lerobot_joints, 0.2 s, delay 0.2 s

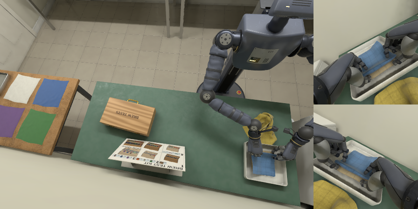R joints 57 11 -77 79 21 -56 77, 616 89 834, 11 30 -95, 99 8 14, 10, tips 15 29 124, 15 64 125, 6 44 74, -10 40 66, -21 39 60. L joints 63 51 -86 92 46 -31 58, 618 190 835, 10 -31 -95, -98 12 -14, 9, tips 15 -29 124, 15 -65 125, 7 -43 74, -10 -40 66, -22 -39 59. Torso joints 689. Base. Camera 782 -423 1960, -33 -15 -93, -16 98 -10
{"right_j1.pos": 57.2, "right_j2.pos": 10.6, "right_j3.pos": -77.2, "right_j4.pos": 79.2, "right_j5.pos": 20.7, "right_j6.pos": -56.3, "right_j7.pos": 77.0, "right_grip.pos": 10, "right_thumb_x.pos": 15.2, "right_thumb_y.pos": 29.5, "right_thumb_z.pos": 124.5, "right_index_x.pos": 15.1, "right_index_y.pos": 64.3, "right_index_z.pos": 125.3, "right_middle_x.pos": 6.1, "right_middle_y.pos": 43.9, "right_middle_z.pos": 74.1, "right_ring_x.pos": -9.9, "right_ring_y.pos": 40.4, "right_ring_z.pos": 66.2, "right_little_x.pos": -21.4, "right_little_y.pos": 39.0, "right_little_z.pos": 59.7, "left_j1.pos": 63.3, "left_j2.pos": 50.7, "left_j3.pos": -85.9, "left_j4.pos": 92.4, "left_j5.pos": 45.8, "left_j6.pos": -30.6, "left_j7.pos": 58.5, "left_grip.pos": 10, "left_thumb_x.pos": 15.0, "left_thumb_y.pos": -29.4, "left_thumb_z.pos": 124.2, "left_index_x.pos": 15.0, "left_index_y.pos": -64.5, "left_index_z.pos": 125.1, "left_middle_x.pos": 6.6, "left_middle_y.pos": -43.2, "left_middle_z.pos": 74.3, "left_ring_x.pos": -9.7, "left_ring_y.pos": -40.3, "left_ring_z.pos": 66.0, "left_little_x.pos": -21.6, "left_little_y.pos": -39.4, "left_little_z.pos": 59.5, "t1.pos": 689.3, "forward.pos": 0.0, "left.pos": 0.0, "turn_left.pos": 0.0}

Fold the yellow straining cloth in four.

{"right_j1.pos": 58.5, "right_j2.pos": 10.4, "right_j3.pos": -76.5, "right_j4.pos": 79.5, "right_j5.pos": 25.7, "right_j6.pos": -59.0, "right_j7.pos": 74.9, "right_grip.pos": 10, "right_thumb_x.pos": 15.2, "right_thumb_y.pos": 29.6, "right_thumb_z.pos": 124.5, "right_index_x.pos": 15.2, "right_index_y.pos": 65.2, "right_index_z.pos": 125.2, "right_middle_x.pos": 6.0, "right_middle_y.pos": 43.9, "right_middle_z.pos": 74.2, "right_ring_x.pos": -9.9, "right_ring_y.pos": 39.8, "right_ring_z.pos": 66.6, "right_little_x.pos": -21.2, "right_little_y.pos": 39.1, "right_little_z.pos": 59.8, "left_j1.pos": 67.5, "left_j2.pos": 50.8, "left_j3.pos": -89.1, "left_j4.pos": 93.1, "left_j5.pos": 51.9, "left_j6.pos": -33.2, "left_j7.pos": 56.6, "left_grip.pos": 10, "left_thumb_x.pos": 14.6, "left_thumb_y.pos": -29.6, "left_thumb_z.pos": 124.0, "left_index_x.pos": 14.7, "left_index_y.pos": -64.4, "left_index_z.pos": 125.0, "left_middle_x.pos": 6.6, "left_middle_y.pos": -43.3, "left_middle_z.pos": 74.6, "left_ring_x.pos": -9.7, "left_ring_y.pos": -40.3, "left_ring_z.pos": 66.1, "left_little_x.pos": -21.8, "left_little_y.pos": -39.4, "left_little_z.pos": 59.5, "t1.pos": 689.5, "forward.pos": 0.2, "left.pos": 0.0, "turn_left.pos": 0.0}
